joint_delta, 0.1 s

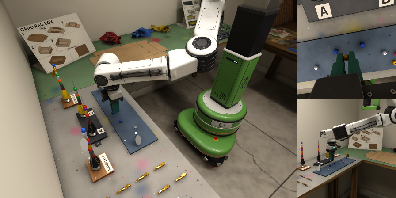R joints -46 72 98 80 -73 -79 -37, 841 11 894, 0 0 -100, 0 -100 0, 11. Torso joints 509. Base. Camera 1029 573 1447, -42 -63 -65, -84 55 0

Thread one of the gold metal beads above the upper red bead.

R511550471490452466515489 T499 B500500500
